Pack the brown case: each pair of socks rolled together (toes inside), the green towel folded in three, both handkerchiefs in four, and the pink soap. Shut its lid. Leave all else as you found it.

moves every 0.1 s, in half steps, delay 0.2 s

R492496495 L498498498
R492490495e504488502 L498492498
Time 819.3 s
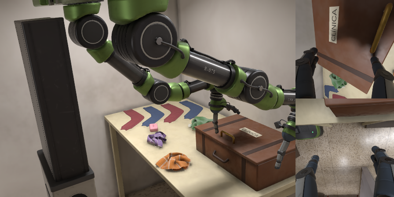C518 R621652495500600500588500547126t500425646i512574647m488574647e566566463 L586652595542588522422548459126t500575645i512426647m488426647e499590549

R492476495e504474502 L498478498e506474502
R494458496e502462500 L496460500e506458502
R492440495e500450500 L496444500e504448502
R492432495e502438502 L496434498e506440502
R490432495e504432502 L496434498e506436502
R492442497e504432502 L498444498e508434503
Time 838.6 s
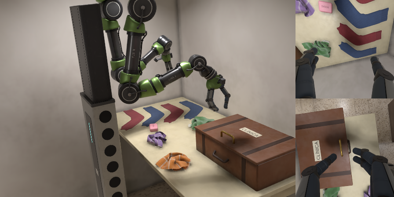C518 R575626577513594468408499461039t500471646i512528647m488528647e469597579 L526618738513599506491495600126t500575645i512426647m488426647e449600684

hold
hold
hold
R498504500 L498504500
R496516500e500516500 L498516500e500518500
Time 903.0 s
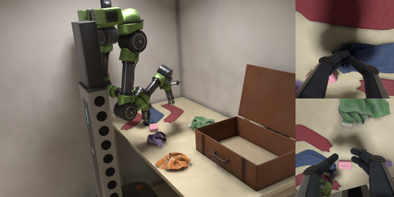C518 R523657701516598508514506401030t500476645i512523646m488523646e456639629 L481696726500600500543500590000t500509645i512503645m488495647e405638763

L503476508
hold
hold
hold
hold
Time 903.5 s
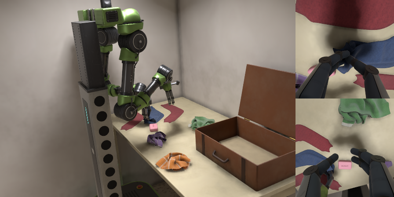C518 R523657701516598508514506401030t500476645i512523646m488523646e456639629 L482691727500600500543500590000t500509645i512503645m488495647e405638762

hold
hold
L500500498
hold
L500500500
L500500500
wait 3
L505498510494500503500
L510498521485500507500
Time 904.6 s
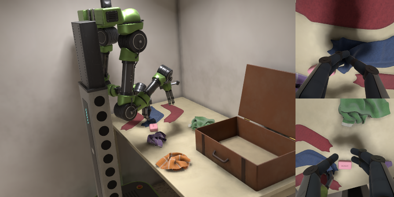C518 R523657701516598508514506401030t500476645i512523646m488523646e456639629 L482691727500600500543500590000t500509645i512503645m488495647e405638762

L514496529481500508500
L515498533479500510500
L515502533479500510500
L515506533477500510500
L515510533477500508500
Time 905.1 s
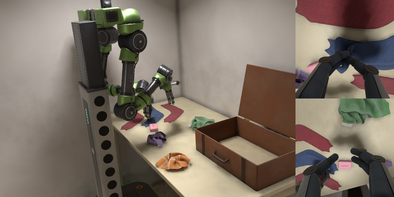C518 R522657701516598508514506401030t500476645i512523646m488523646e456639629 L484691733493599488543514589000t500509645i512503645m488495647e401638756

L515512533479500508500
L514516529481500508500
L512518527483500509500
L510520523483500509500
L510518521483500507500
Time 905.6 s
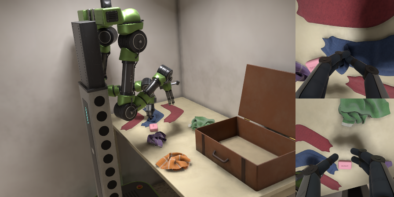C518 R523657701516598508514506401030t500476645i512523646m488523646e456639629 L487694738488596474542528586000t500509645i512503645m488495647e401638749

hold
hold
L500502502
hold
hold
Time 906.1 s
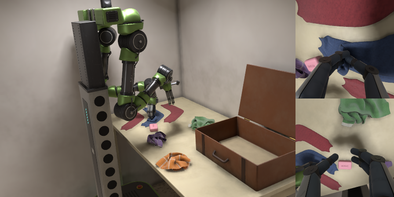C518 R523657701516598508514506401030t500476645i512523646m488523646e456639629 L489696741484593466540537584000t500509644i512503645m488495647e404639745

hold
L500498502t500487494i500506496m500512494
L502496504t500496498i500495500m500502497
Lt500506500i500483501m500491498
Lt500510501i500486501m500488499
L500498502t500512502i500484502m500487500
Lt500507501m500492501
Lt500502500m500497500
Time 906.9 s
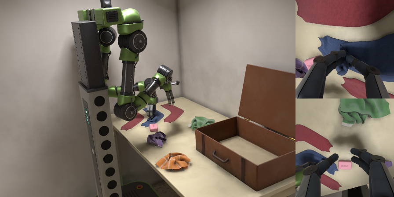C518 R523657701516598508514506401030t500476645i512523646m488523646e456639629 L489696742484593466540537584006t500514645i512492646m488489646e405639745

Li500498500
Lm500501500
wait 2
L500476500512500495500t500503500i500496500m500496500
L498454498523500490500t500510500i500490500m500490500
L491448483529500486500t500509500i500490500
L483458466531500485500
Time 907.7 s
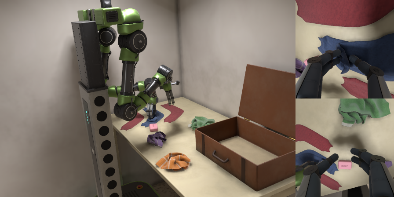C518 R523657701515598508514506401030t500476645i512523646m488523646e456639629 L489694742485594469541534585024t500521645i512481647m488480646e404639746

L474468452529500486500
L472472446527500486500
L473472444527500486500
L474474448525500486500
L481482462519500490500
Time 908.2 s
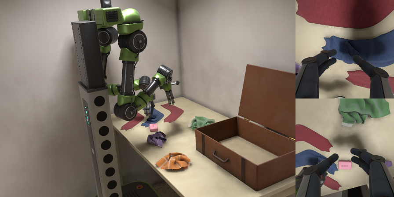C518 R522657701516598508514506401030t500476645i512523646m488523646e456639629 L486687736494599488543513589040t500529645i512472647m488472646e401638754

L490490479
L495496492
hold
hold
hold
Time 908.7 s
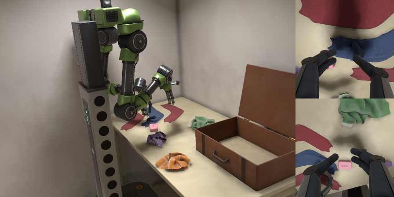C518 R523657701516598508514506401030t500476645i512523646m488523646e456639629 L483684729500600500543499590040t500529645i512472647m488472646e404638761

L493520489t500498500i500502500m500501500
L488540479500502500500t500493499i500506499m500505499
L482556470t500498500i500502500m500502500
L480560470t500492498i500507498m500507499
L486554479498502500500t500501500i500499500m500500501
L491546487t500502501
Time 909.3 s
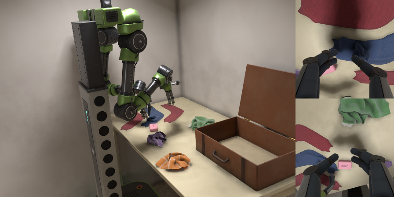C518 R523657701516598508514506401030t500476645i512523646m488523646e456639629 L481690726500600501544499590033t500525645i512475646m488475646e406638763

L494540496i500498501
L498534498m500499500
L498524500
L500512500500500500500
hold
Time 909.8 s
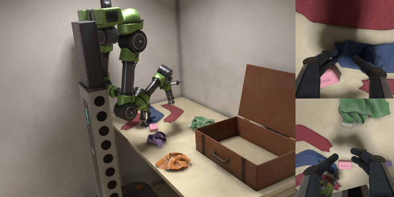C518 R523657701516598508514506401030t500476645i512523646m488523646e456639629 L480699724500600500545500589034t500526646i512475647m488475647e406638764

hold
hold
Lt500495500i500505500m500505500
hold
Lt500495500i500505500m500505500
Lt500494500i500505500m500505500
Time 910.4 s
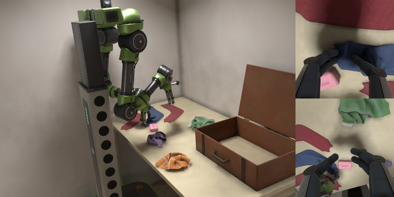C518 R522657701516598508514506401030t500476645i512523646m488523646e456639629 L480700724500600500545500589027t500523646i512478647m488478647e406638764

Li500505500m500505500
Lt500494500i500505500m500505500
Lt500494500i500505500m500505500
Lt500494500i500505500m500505500
Lt500494500i500505500m500505500
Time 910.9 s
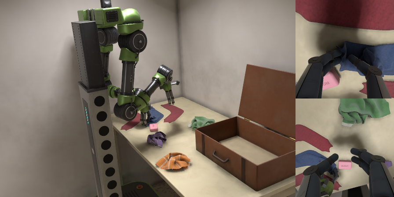C518 R523657701516598508514506401030t500476645i512523646m488523646e456639629 L480700724500600500545500589013t500515646i512485647m488485647e406638764

Lt500494500i500505500m500505500
Lt500494500i500506500m500505500
Lt500494500i500506500m500505500
Lt500493499i500506499m500506499
Lt500498499i500508499m500506500
Li500504498m500507499
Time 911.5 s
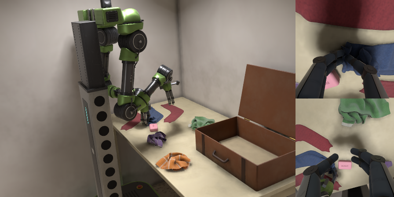C518 R522657701516598508514506401030t500476645i512523646m488523646e456639629 L480700724500600500545500589000t500509647i512491648m488491647e406638764

Lm500508499
Lt500492497i500507497m500505498
Lt500485494i500511496m500508496
Lt500480490i500516493m500513493
Lt500479489i500517492
Lm500514493
Lt500480490
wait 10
L502490502498500502500
L503478506496500504500
L505466510494500503500
L505462512492500503500
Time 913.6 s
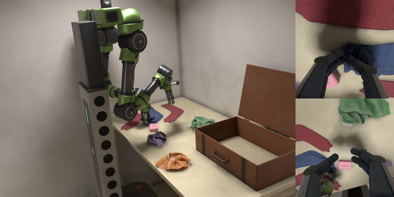C518 R523657701516598508514506401030t500476645i512523646m488523646e456639629 L480698724499600499545501589000t500509647i512493648m488494647e406638763

L507468517492500503500
L508474519492500503500
L510480523492500503500
L512480525492500503500
L512482525492500505500
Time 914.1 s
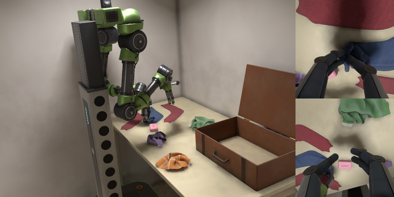C518 R522657701516598508514506401030t500476645i512523646m488523646e456639629 L481693727497600493545507589000t500508647i512493648m488494647e403637762

L514484525492500505500
L514492527487500507500
L517500532483500509500
L517504536479500508500
L517508536479500510500
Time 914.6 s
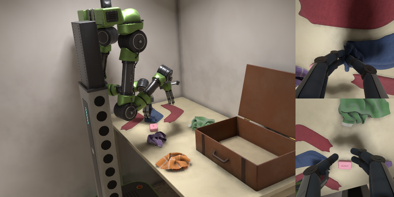C518 R523657701516598508514506401030t500476645i512523646m488523646e456639629 L484690733492599485544517588000t500508647i512493648m488494647e400637755

L515514533481500508500
L516520529483500509500
L514522527483500509500
L512522525483500509500
L509516517
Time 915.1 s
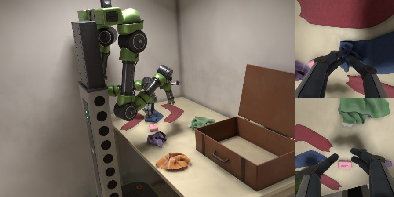C518 R523657701516598508514506401030t500476645i512523646m488523646e456639629 L487692739486595472543531585000t500508646i512492648m488494647e401638748

hold
hold
hold
L498500500
hold
hold
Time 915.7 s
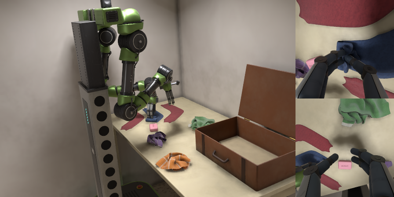C518 R523657701516598508514506401030t500476645i512523646m488523646e456639629 L489695742483593467542537583000t500508646i512492648m488494647e405639745

L500500504504500498500i500516492
L503500506506500497500t500489494i500509495m500507496
L507502513513500493500t500504498i500495498m500494499
L508502519517500491500t500515499i500486499m500485499
L512502525521500490500t500517500i500484500m500484500
L515502531521500488500m500487500
L515500533519500490500t500505500i500495500m500494500
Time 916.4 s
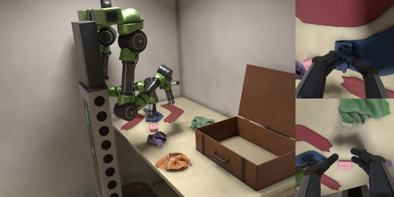C518 R523657701516598508514506401030t500476645i512523646m488523646e456639629 L490695743486595472543532585007t500513645i512488646m488488646e404639745

L515494531517500491500m500499500
L510476525517500491500
L507458515519500492500
L495456492517500491500
L484462473513500493500
